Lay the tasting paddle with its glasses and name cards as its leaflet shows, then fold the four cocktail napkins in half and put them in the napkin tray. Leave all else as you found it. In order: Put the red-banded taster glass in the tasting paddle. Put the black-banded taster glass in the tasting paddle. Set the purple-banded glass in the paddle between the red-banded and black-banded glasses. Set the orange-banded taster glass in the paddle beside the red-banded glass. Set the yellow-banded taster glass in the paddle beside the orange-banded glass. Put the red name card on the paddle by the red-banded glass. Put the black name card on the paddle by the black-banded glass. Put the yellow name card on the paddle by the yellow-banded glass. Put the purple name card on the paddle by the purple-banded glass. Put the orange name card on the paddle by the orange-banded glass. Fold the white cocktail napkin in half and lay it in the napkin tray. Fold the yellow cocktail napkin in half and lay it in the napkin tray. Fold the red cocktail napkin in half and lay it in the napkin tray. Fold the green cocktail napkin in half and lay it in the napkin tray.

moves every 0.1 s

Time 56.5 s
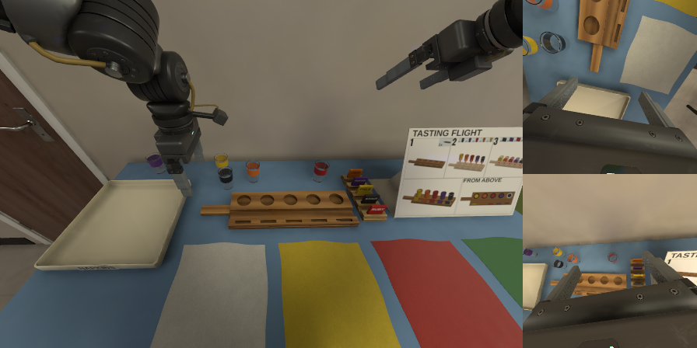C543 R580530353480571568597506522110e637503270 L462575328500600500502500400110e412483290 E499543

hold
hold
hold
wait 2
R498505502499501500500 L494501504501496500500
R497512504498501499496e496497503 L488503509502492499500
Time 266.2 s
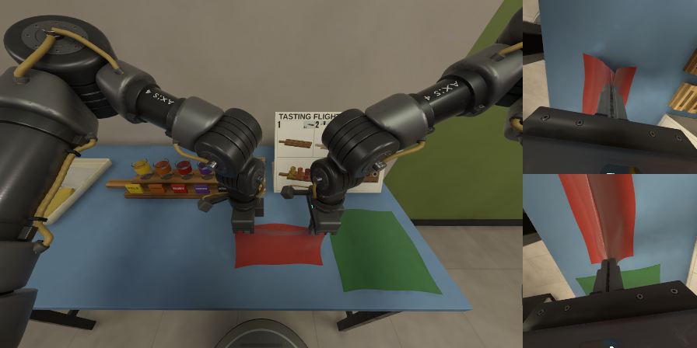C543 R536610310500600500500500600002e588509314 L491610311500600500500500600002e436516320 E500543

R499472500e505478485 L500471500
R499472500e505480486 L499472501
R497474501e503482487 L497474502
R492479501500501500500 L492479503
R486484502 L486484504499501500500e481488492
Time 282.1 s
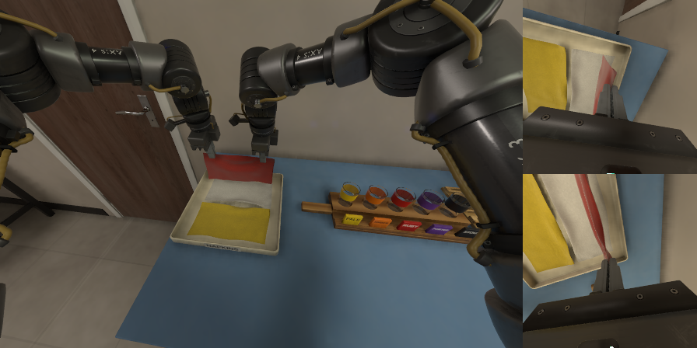C543 R503594368503598521513478597002e547506313 L459594374503598521513479597002e414512315 E500543

R504505529505500500500e495516508 L504505529505500500500
R503503522e496515507 L503504522504500500500
R502503516503500499500e497513506 L502503517503500499500
R501502509e498507503 L501501510
Re499502501
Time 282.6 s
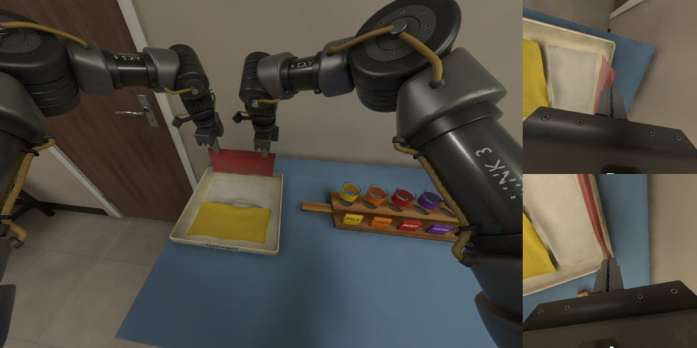C543 R504595377504597526513474596002e545513316 L460595383504597525513474596002e419515318 E500543

hold
hold
hold
hold
hold
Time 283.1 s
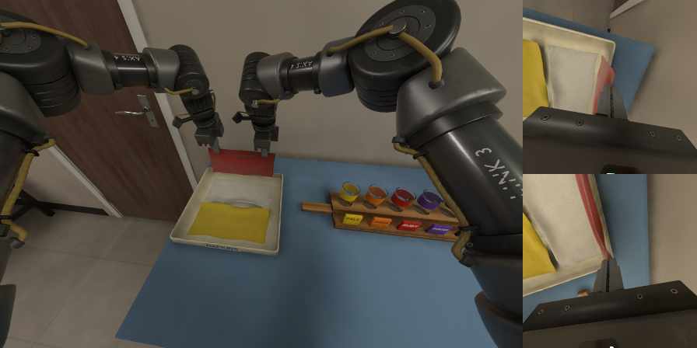C543 R504595377504597526513474596002e545513316 L460595383504597526513474596002e419515318 E500543

hold
hold
hold
hold
hold
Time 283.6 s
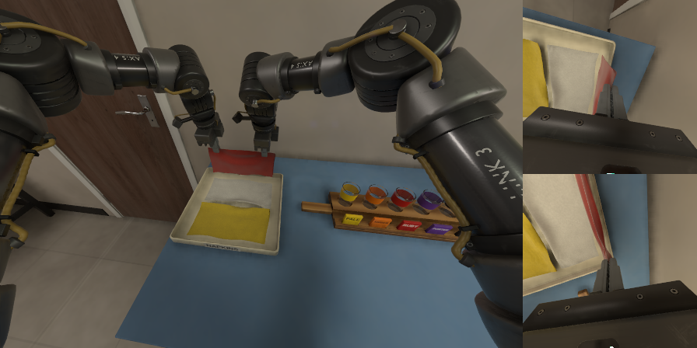C543 R504595377504597526513474596002e545513316 L460595383504597526513474596002e419515318 E500543

hold
hold
hold
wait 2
R500503498 L500503497
R499507495 L500507494501500500500
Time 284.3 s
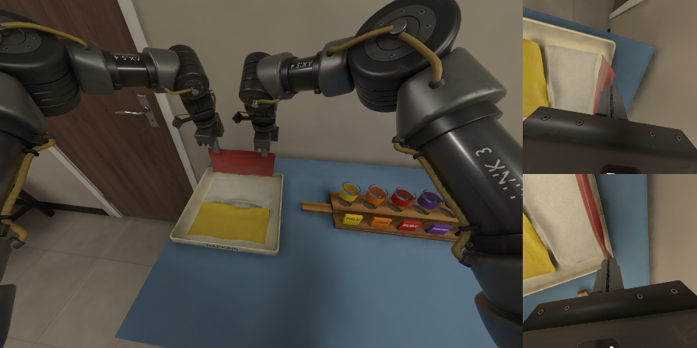C543 R504595377504597526513474596002e545513316 L460596383504597526513474596002e419515318 E500543

R499512492501500500500 L500512492502499500500
R499515490502500500500 L499514490
R499516489502500500500 L499515489502500500500
R499515488502500500500 L499515488
R498514488502500500500 L498514488502500500500
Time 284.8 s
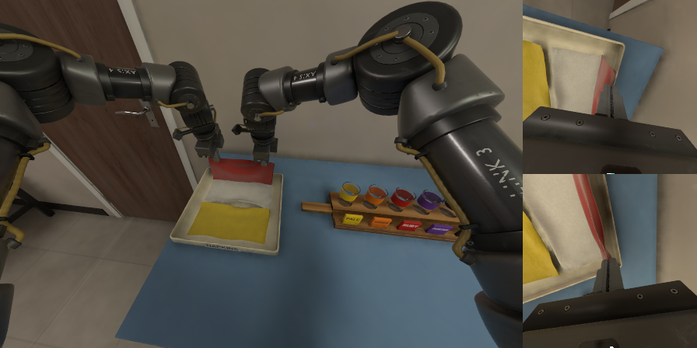C543 R503603372504596528513471595002e548514318 L459603378503596529512471595002e414518318 E500543

R498513487502500500500 L498514487502500499500
R498513486503500500500 L499514486503500499500
R499513486503500500500 L498513486503500500500
R499514486503500500500 L498513486503500500500
R499513487503500500500 L498513487503500500500
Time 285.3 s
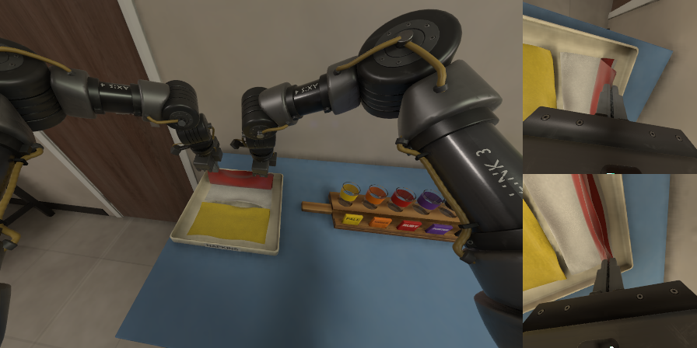C543 R503610365504594533512467593002e549516319 L458610371504594534512466593002e408521318 E500543

R498513487503500499500 L498513487503500500500
R498512486503500499500 L498513486503500499500e494503499
R498512486503500499500 L498513486503500499500e493504499
R498513486504500500500 L499512486504500499500
R498513487504500500500 L499512487504500500500
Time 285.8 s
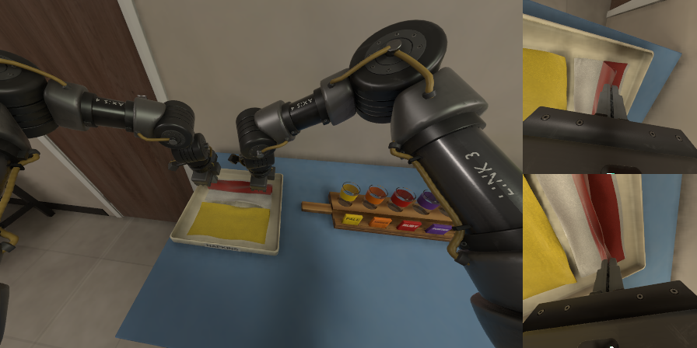C543 R501617358505592539512461591002e548519320 L458617364505592539511460591002e404524318 E500543

R498513487504500499500 L498513487504500500500
R499512486504500499500 L498513486503500500500
R498511486503500499500 L498512486503500499500
R498510487503499500500e496511503 L498510487503500499500
R499509488e498513504 L499509488
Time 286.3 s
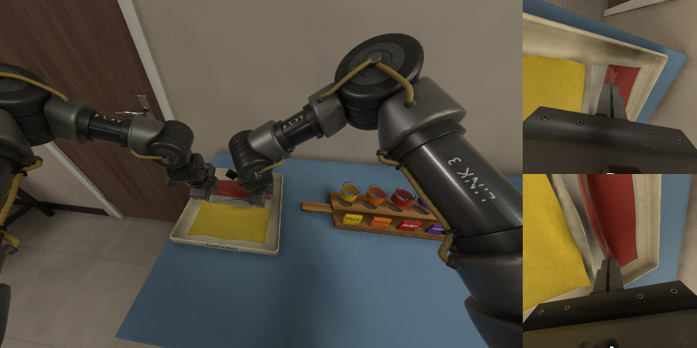C543 R501623351506589545511455589002e544522320 L457623357506589545511455589002e402528318 E500543

R500507491502500500500e498510503 L500507491502500500500
R500505494 L500505494
R499503496 L499503496
hold
hold
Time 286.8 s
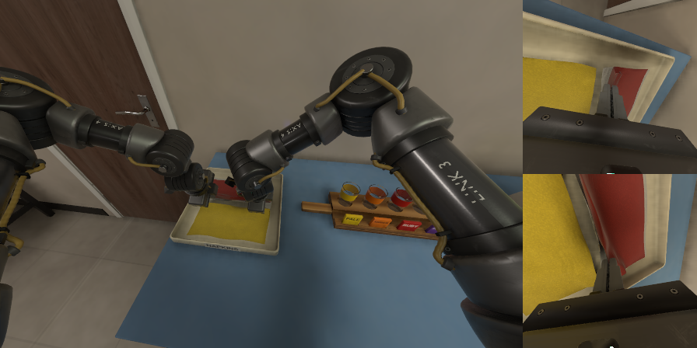C543 R500625348506589546511454588002e543525321 L456625354506588546511453588002e401530318 E500543

hold
R500500500500500500518 L501499500500500500518
hold
hold
L500500500
hold
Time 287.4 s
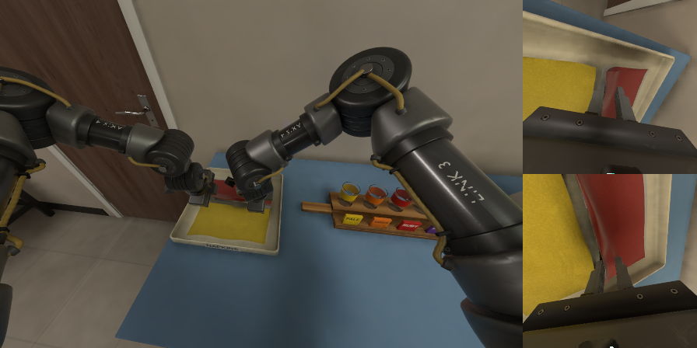C543 R500625348506589546511454588020e543525321 L456625354506588546511453588020e401529318 E500543

hold
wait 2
R500493496 L499493496
R500485492 L499485492
R500477487 L500476486
R503474484500500500504 L503473482500500500504e504473492
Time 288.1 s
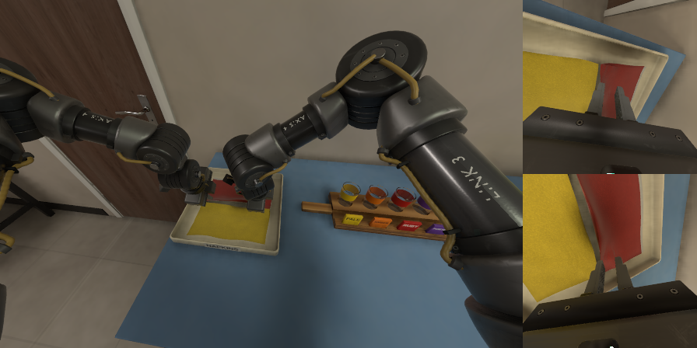C543 R500620345505589546511454588020e543521319 L456620351506588546511453588020e401525316 E500543

R510477482497499500500 L511477480497499501500
R519484481493498500508 L519485478493498501509
R526490481491498500500 L526490477490498501500
R529492480490498501504 L528492477490498501504
R529493479490498501500 L529493475490497500500
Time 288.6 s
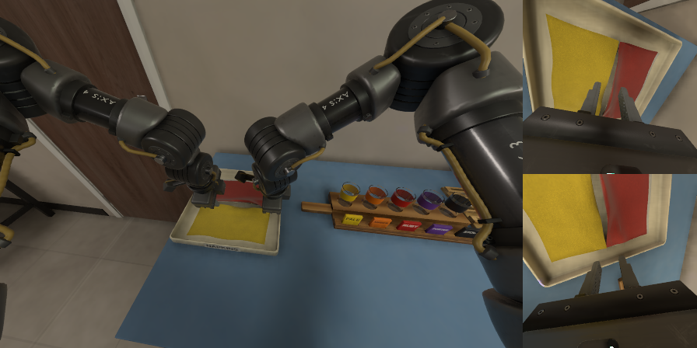C543 R511611334503594535509465593032e556513318 L467611338503594535508465593033e412514316 E500543

R530493479490497500505 L529493475490497500504
R530493479490497500500 L529493475490498501500
R530492480490498500504e538491494 L529493476491498501504e530489499
R530493480490498500500e538492492 L529493475491498500500e528490498
R530492479490497500504 L529492475490497500504
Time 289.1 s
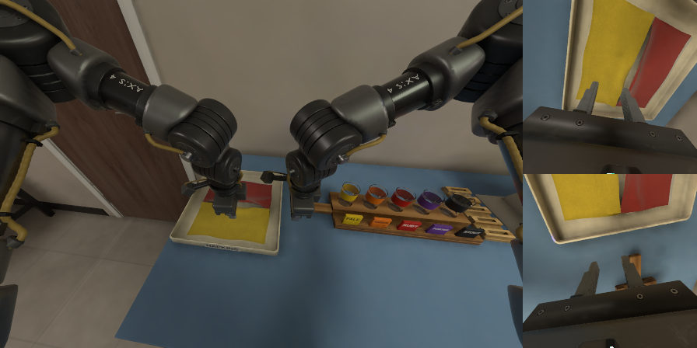C543 R527607324502598518504481598045e576508316 L482607325501598519504481598045e427509316 E500543

R529492479490497501500 L528492475490497500500
R529492480490498501503 L528492476490498501503
R527493482491498500500 L526493478491498501500
R523494484493498500500 L523494481493498500500
R517495487494499500500 L517496485494499500500
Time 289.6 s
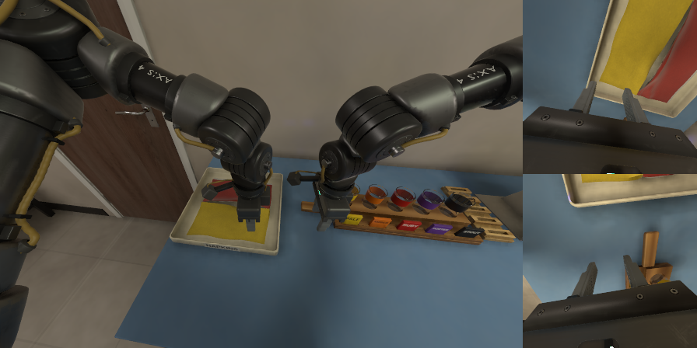C543 R539604315500600505500495600048e595508311 L494604315500600505500495600048e439507316 E500543

R512497490495499500500 L511497489495499500500
R507498495 L507498494
R503499498499500500503 L503499498499500500503
L500500500
hold
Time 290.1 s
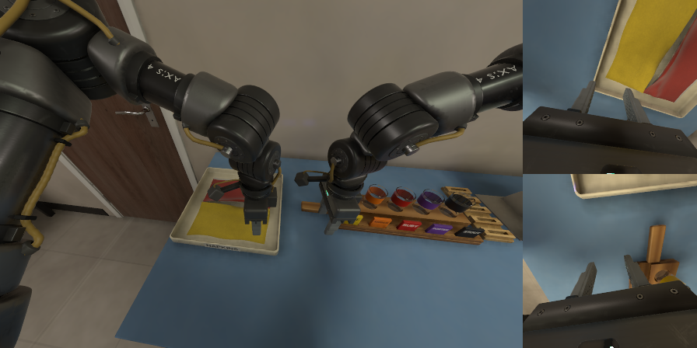C543 R543603312500600500500500600051e600508309 L498603312499600500500500600051e442507316 E500543

hold
hold
hold
B500500502
B500500507
B500500515
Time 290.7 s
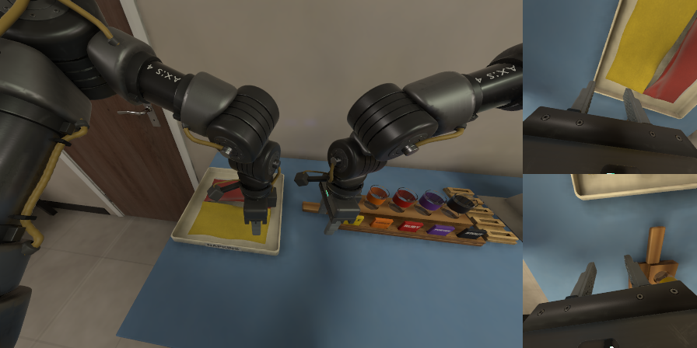C543 R543603312500600500500500600051e600508309 L498603312499600500500500600051e442507316 E500543

B500500523
B500500532
R499500500 L499500500 B500500539
B500500546
R498500500 B500500551
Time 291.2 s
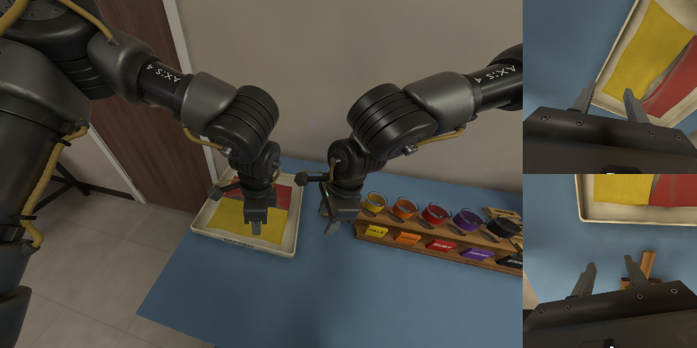C543 R543603312500600500500500600051e601508307 L498603312499600500500500600051e444508317 E500543

L499500499 B500500558
B500500565
B500500569
L499500500 B500500574
R500500500500499500500 B500500577
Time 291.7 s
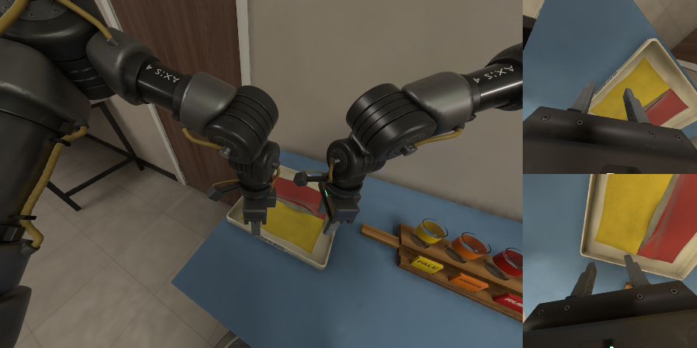C543 R543603312500600500499500600051e602508306 L498603312499600500500500600051e445508318 E500543

B500500580
B500500582
B500500585
R499499500 B500500586
B500500585
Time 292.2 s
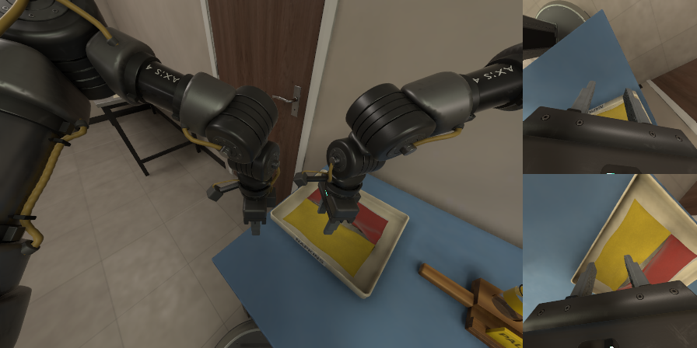C543 R543603312500600500499500600051e602508306 L498603312499600500500500600051e445508318 E500543

B500500583
B500500581
B500500579
L500499499500499500500 B500500578
B500500573
